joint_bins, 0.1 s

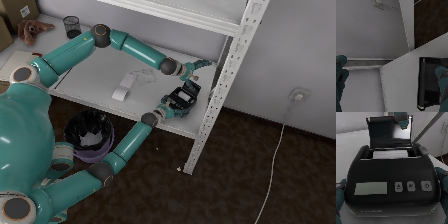R joints 101 -11 -19 49 -2 -30 100, 737 316 30, 68 64 -34, 69 -73 1, 117, tips 0 -68 146, 12 67 147, -12 66 146. L joints -33 142 71 75 51 -48 92, 845 386 154, 78 29 -55, -42 -40 -81, 126, tips 0 76 145, 12 -74 147, -12 -74 147. Torso joints 8. Camera 486 -437 981, 16 59 -79, 99 -13 11

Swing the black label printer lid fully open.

128 128 128 127 128 129 128 207 128 128 128 128 128 128 128 128 128 123 131 136 123 139 124 119 255 128 128 128 128 128 128 128 128 128 130
